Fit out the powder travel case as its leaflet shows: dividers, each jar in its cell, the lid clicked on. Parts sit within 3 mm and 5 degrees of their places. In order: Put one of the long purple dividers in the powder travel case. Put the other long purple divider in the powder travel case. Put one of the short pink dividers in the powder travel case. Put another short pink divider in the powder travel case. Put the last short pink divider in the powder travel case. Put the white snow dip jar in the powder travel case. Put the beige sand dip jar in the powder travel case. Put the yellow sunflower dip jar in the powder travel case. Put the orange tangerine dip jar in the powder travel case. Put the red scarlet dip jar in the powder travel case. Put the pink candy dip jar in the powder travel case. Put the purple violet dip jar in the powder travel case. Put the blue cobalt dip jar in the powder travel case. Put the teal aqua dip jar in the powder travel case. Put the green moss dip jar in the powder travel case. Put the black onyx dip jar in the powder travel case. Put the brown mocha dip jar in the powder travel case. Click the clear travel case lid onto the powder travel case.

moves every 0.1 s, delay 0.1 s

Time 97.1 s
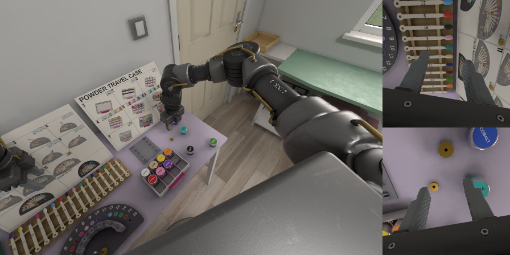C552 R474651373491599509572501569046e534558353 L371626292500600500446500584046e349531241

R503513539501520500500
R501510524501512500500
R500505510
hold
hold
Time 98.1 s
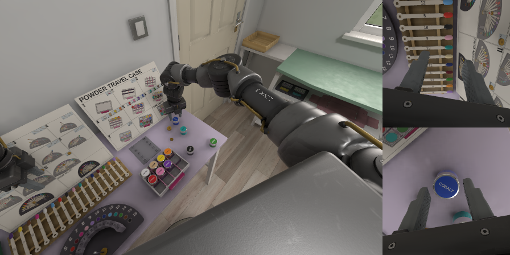C552 R475658391494599512590500543046e525564350 L371626292500600500446500584046e349531241

R500510500500500500482
R500504500
hold
hold
R500498500
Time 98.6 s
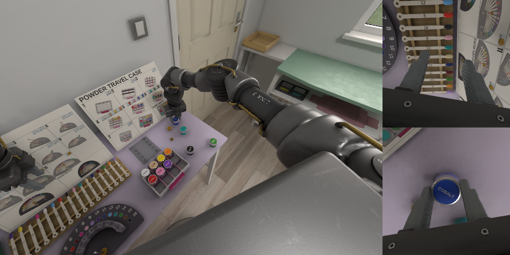C552 R475662391494599513590500543037e524568349 L371626292500600500446500584046e349531241

R500487500
R500473497500498500500
R501464483500490500500e523470510
R503465466500481500500e529467512
R503474448500471500500e531474510
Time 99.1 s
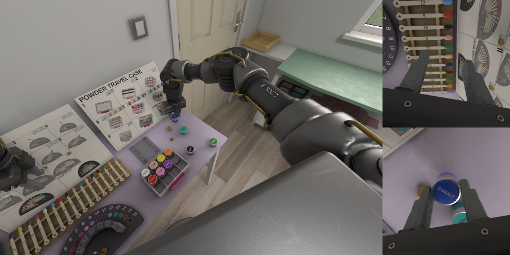C552 R475651386493599513586500552037e529560351 L371626292500600500446500584046e349531241

R504486435499464500500
R504496428499460500500
R504500427499459500500
R504504427499459499500
R504507430499461499500
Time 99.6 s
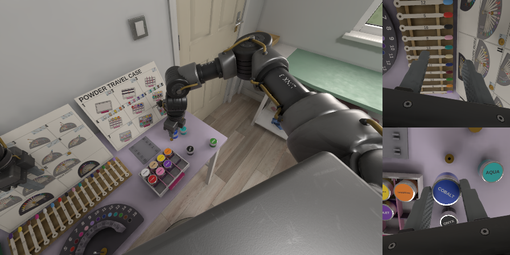C552 R477645352486599506535499594037e541552355 L371626292500600500446500584046e349531241

R503509441499467499500
R502509458499476500500
R501507477499487500500
hold
hold
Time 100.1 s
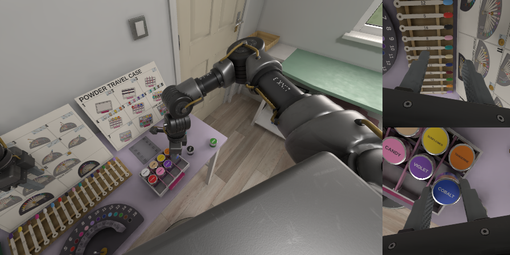C552 R478649330486599499492500600037e538555354 L371626292500600500446500584046e349531241

hold
R500508499
R500516499
R500519499e498512499
R500517500e499511499
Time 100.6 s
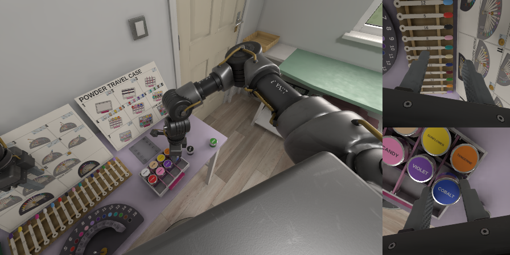C552 R478653329486599499492500600037e537558354 L371626292500600500446500584046e349531241

R500514500e499509499
R500510500
R500505500
hold
hold
R501501500500500500510
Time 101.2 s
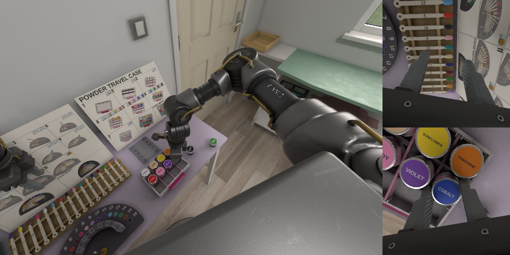C552 R478659330486599499492500600037e536562354 L371626292500600500446500584046e349531241

R501501500500500500509
hold
hold
R500493500
R500481500
